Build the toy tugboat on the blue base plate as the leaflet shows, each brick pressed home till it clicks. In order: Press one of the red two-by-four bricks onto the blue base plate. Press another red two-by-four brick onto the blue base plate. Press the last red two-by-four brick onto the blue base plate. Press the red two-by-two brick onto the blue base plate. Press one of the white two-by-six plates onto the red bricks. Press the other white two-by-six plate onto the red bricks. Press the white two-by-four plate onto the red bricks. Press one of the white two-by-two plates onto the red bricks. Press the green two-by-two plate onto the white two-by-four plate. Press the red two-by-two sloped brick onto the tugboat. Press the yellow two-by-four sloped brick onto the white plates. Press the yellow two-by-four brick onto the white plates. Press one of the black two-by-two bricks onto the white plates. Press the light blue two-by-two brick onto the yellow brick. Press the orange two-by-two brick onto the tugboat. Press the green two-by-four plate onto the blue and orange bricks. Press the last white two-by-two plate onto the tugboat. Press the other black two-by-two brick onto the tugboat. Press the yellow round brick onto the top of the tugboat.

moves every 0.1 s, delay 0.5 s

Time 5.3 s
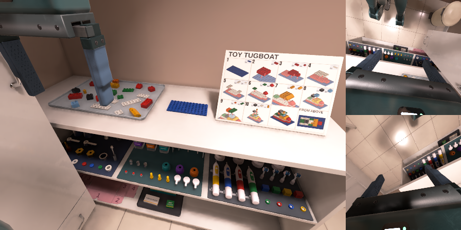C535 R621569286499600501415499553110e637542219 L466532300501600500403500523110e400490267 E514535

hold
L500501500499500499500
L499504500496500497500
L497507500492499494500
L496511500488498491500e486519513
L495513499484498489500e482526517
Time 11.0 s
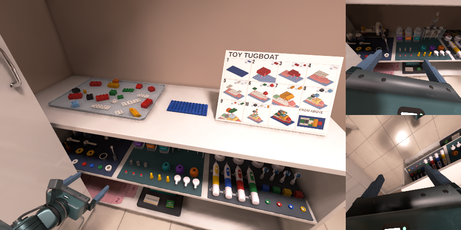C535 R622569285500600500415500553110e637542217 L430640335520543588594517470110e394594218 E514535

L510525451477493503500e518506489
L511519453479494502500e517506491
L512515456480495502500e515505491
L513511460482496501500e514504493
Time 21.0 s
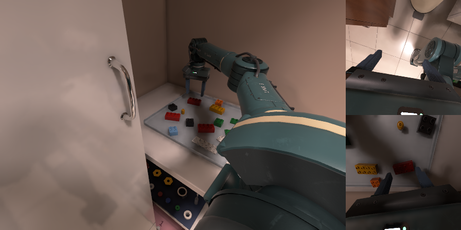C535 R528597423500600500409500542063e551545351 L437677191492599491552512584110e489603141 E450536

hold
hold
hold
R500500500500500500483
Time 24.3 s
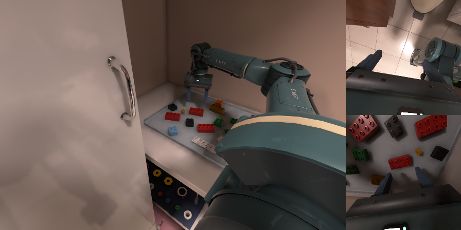C535 R528598404501600501405500532063e572546344 L437677191492599491552512584110e489603141 E450536

R500511500
R500512501
R500509501
R500507500
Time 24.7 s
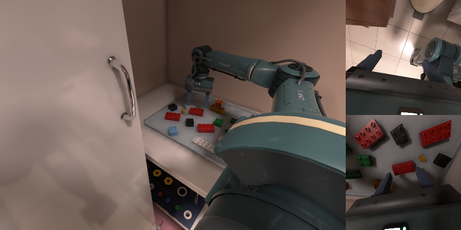C535 R529599401500600500405500531063e576547342 L437677191492599491552512584110e489603141 E450536

R500504500
hold
hold
R500500500500500500483
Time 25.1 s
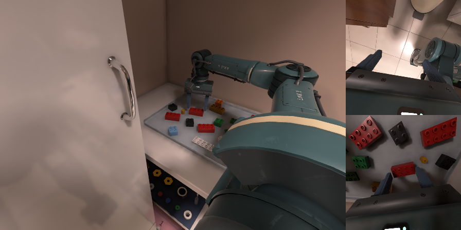C535 R529603401500600500405500531063e576547342 L437677191492599491552512584110e489603141 E450536

hold
hold
hold
hold
hold
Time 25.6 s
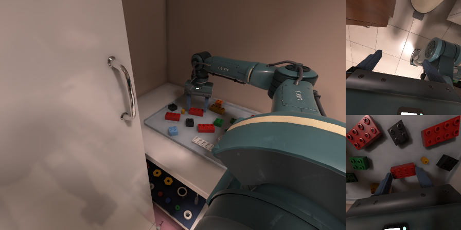C535 R529605401500600500405500531063e576547342 L437677191492599491552512584110e489603141 E450536

R500492500
R501484498
R510478486500498500500
R521477473500496499500
R530482464500496500500
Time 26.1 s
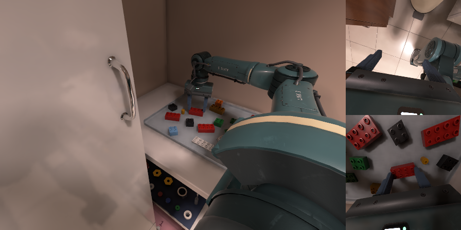C535 R529605401500600500405500531056e576547342 L437677191492599491552512584110e489603141 E450536

R533489459499495500500
R534496457499494500500e537503462 Le500500500
R535499456499494500500e535505459
R535500456499494500500e532504455
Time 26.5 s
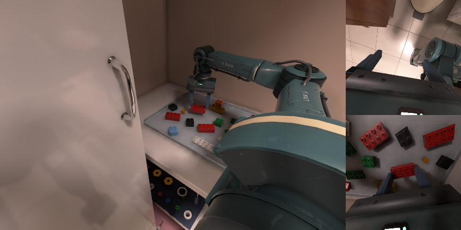C535 R530599398500600500405500530056e579546340 L437677191492599491552512584110e490603141 E450536

R534500456499495500500e528504453
R531500460499495500500
R526501467499496500500
R515501481499497500500
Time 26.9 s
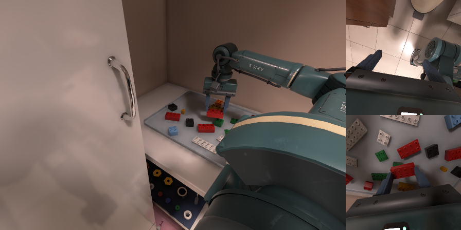C535 R544594382500600501403500523056e594546326 L437677191492599491552512584110e489603141 E450536

R505500494
hold
hold
B500500499
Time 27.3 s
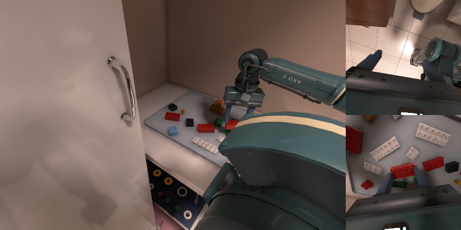C535 R560594362500600501401500514056e607548307 L437677191492599491552512584110e489603141 E450536

B500500492
B501500479
B502500464
B503499451
B503499441
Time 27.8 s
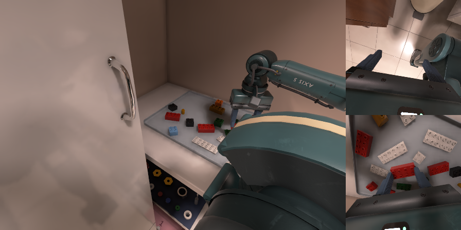C535 R562594359500600500401500513056e609548301 L437677191492599491552512584110e489603141 E450536

B503499433
B503499428
B504499426
B504499429
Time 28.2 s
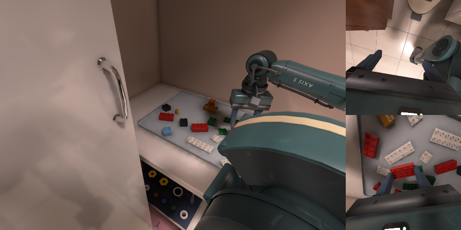C535 R562594359500600500401500513056e609548301 L437677191492599491552512584110e489603141 E450536

B503500435
B502500443
B502500454
B502499467
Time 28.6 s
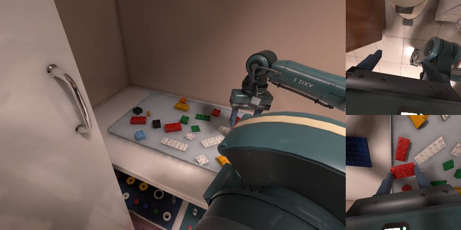C535 R562594359500600500401500513056e611548298 L437677191492599491552512584110e487603142 E450536

B501499481
hold
hold
hold
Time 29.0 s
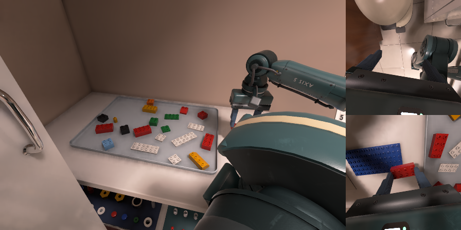C535 R562594359500600500401500513056e609548301 L437677191492599491552512584110e489603141 E450536

hold
hold
R501508500
R502515501500501500500
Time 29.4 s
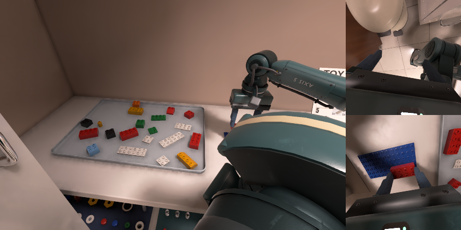C535 R562594359500600500401500513056e609548301 L437677191492599491552512584110e489603141 E450536

R503518501500502500500
R503517501
R502513500
R500508500
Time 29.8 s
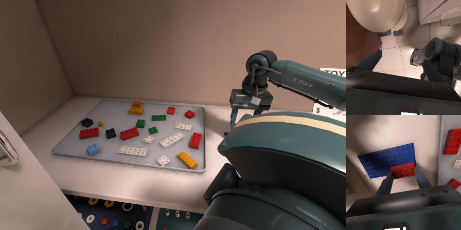C535 R562594359500600500401500513056e609548301 L437677191492599491552512584110e489603141 E450536

R500505500
R499503501
R499502501
hold
